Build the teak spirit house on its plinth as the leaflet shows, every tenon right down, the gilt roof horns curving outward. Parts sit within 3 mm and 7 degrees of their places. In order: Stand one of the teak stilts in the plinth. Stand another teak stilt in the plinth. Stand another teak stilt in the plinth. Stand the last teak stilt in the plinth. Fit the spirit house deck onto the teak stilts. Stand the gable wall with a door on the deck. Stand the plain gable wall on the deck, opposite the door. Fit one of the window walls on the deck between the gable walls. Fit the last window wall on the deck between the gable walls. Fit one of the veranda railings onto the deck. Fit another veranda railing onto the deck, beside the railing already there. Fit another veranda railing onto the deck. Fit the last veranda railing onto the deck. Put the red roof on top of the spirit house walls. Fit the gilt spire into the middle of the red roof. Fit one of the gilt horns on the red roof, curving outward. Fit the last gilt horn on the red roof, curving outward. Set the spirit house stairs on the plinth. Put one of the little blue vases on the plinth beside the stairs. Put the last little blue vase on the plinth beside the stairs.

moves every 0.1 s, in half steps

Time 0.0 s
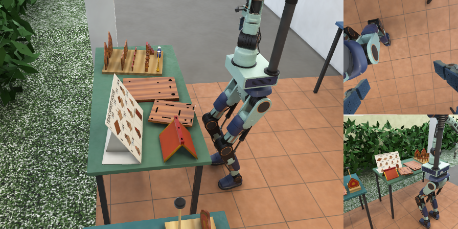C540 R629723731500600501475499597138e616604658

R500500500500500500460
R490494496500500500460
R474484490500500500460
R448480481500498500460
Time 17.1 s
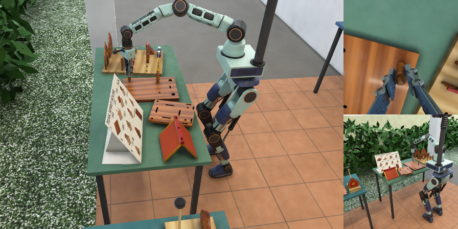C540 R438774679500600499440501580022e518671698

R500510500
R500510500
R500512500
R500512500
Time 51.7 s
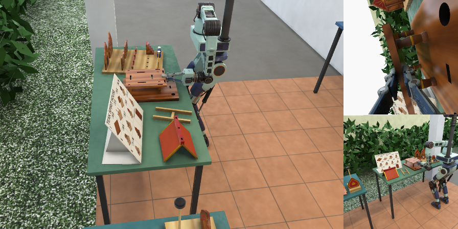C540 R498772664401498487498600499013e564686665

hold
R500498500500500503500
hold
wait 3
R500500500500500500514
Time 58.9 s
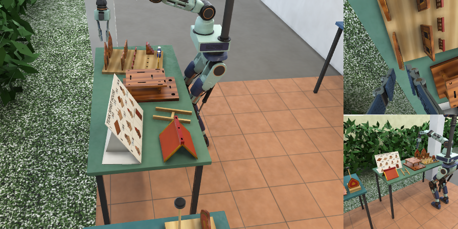C540 R393738729501598479600499500027e480664737

R503528497500500503500
R503540497e503504481
R500542500
R499540502
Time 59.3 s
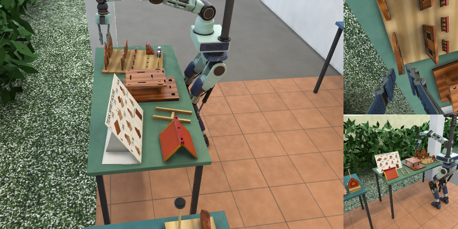C540 R393746729500598479600500500027e480665734

R498530499
R501516498
hold
R500500500
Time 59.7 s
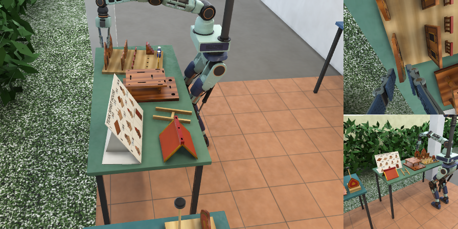C540 R393750729500598479600500500027e479667734

hold
R500500500500500500472
hold
hold
hold
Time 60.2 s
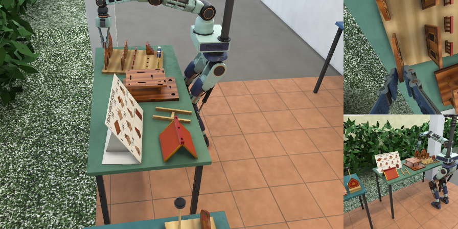C540 R393750728500598479600500500015e479666734

hold
hold
R500498500
R500488500
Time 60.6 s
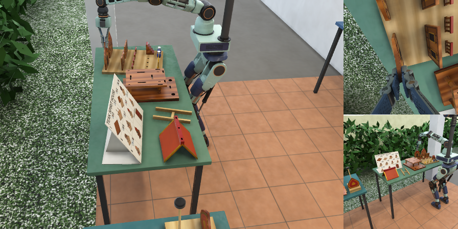C540 R393750728500598479600500500006e479666734

R500474500
R501456498
R507438495
R524416481
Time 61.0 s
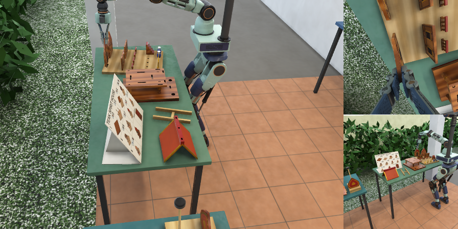C540 R394741728500598479600501500006e481662734

R545406465500498500500
R568410448500496500500
R582428437501496498500e574418446
R592442429500496497500e583424445
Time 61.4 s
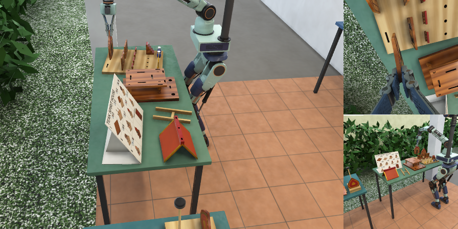C540 R405724719499598479600501502006e495643725

R595456426500494497500
R600470423500494497500
R603478420500496497500
R604484418501496498500
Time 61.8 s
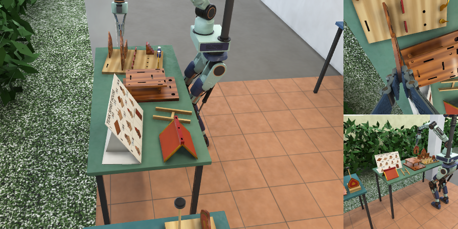C540 R429715700501598478600501506006e515628717

R600490423501494498500
R603498420500494497500
R603502420500496497500
R603508420500496497500e570476493
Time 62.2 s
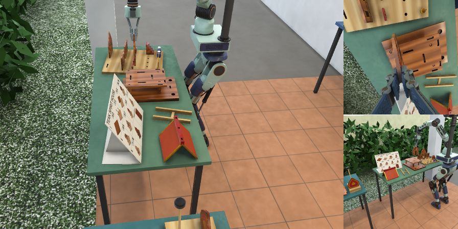C540 R451714683502598479600500509006e532620715

R601514421500494497500
R595524426
R588530434
R562532454500498500500
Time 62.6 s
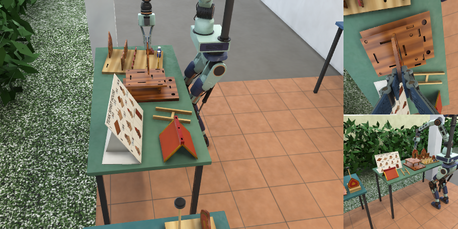C540 R472719666503598479599499512006e544616714

R536532471
R515522486
hold
hold
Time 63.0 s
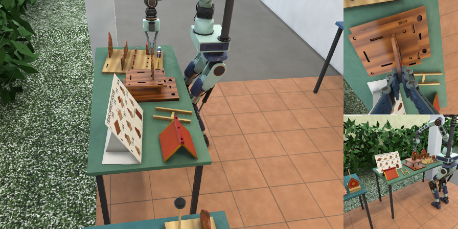C540 R478724662503598479599499513006e546617712

hold
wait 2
R498500499
R497504497500500503500
R498506496
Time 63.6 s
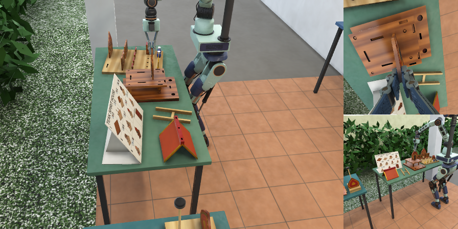C540 R477724662502598479599500513006e546617712

R500508497
R500510500
R499512502500502500500
R500512500
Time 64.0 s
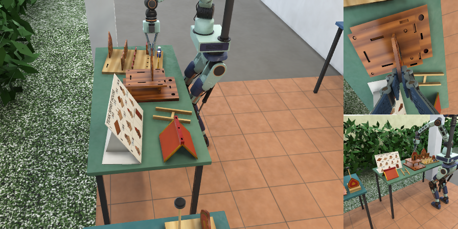C540 R477727662502598479599500512006e546618711

R500512500
R500510500
R499510502
hold
